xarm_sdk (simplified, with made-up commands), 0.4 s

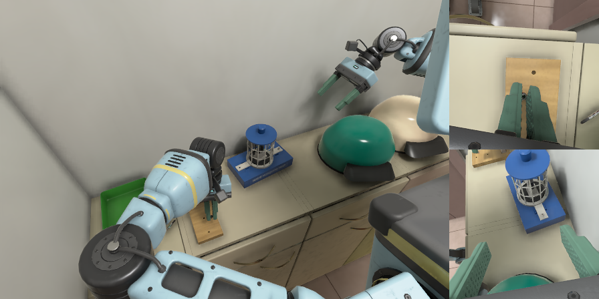R 561 -106 253, 0 72 -70, 100 0 0, 80. L 418 349 68, -25 13 -96, 17 98 8, 7. Base. Camera 56 400 690, 68 -20 -71, -34 -94 -6
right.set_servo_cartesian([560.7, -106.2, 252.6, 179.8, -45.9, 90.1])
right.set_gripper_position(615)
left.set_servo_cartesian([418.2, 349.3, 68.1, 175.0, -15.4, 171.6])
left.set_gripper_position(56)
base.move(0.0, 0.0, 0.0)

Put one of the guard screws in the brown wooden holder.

right.set_servo_cartesian([560.8, -106.2, 252.7, 179.7, -45.9, 90.1])
left.set_servo_cartesian([399.0, 368.3, 45.3, 179.4, -21.1, 151.8])
left.set_gripper_position(37)
